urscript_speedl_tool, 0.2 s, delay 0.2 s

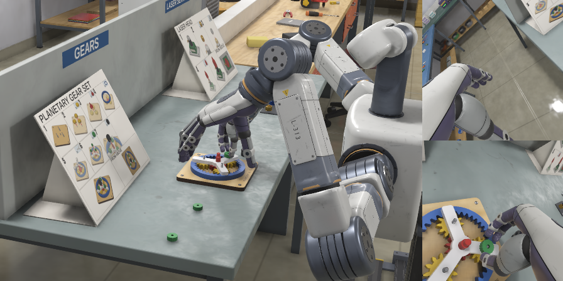R 88 767 1866, 0 100 0, -38 0 92, 26, tips 15 26 124, 24 67 126, 6 67 126, -10 40 66, -21 39 60. L 39 489 1157, 0 100 0, 96 0 -27, 96, tips 15 12 123, 21 -106 124, 4 -106 125, -13 -107 122, -28 -104 102. Camera 828, 2 37 93, 100 -5 0

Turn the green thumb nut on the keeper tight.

speedl(in_tool([-0.001, -0.001, 0.016, -0.02, 0.01, -1.96]), a=5) # right
rq_move(187) # right
set_thumb([0.000, 0.000, 0.000]) # right
set_index([0.000, 0.000, 0.000]) # right
set_middle([0.000, 0.000, 0.000]) # right
set_ring([0.000, 0.000, 0.000]) # right
set_little([0.000, 0.000, 0.000]) # right
speedl(in_tool([0.000, 0.000, 0.000, 0.00, 0.00, 0.00]), a=5) # left
rq_move(0) # left
set_thumb([0.000, 0.000, 0.000]) # left
set_index([0.000, 0.000, 0.000]) # left
set_middle([0.000, 0.000, 0.000]) # left
set_ring([0.000, 0.000, 0.000]) # left
set_little([0.000, 0.000, 0.000]) # left
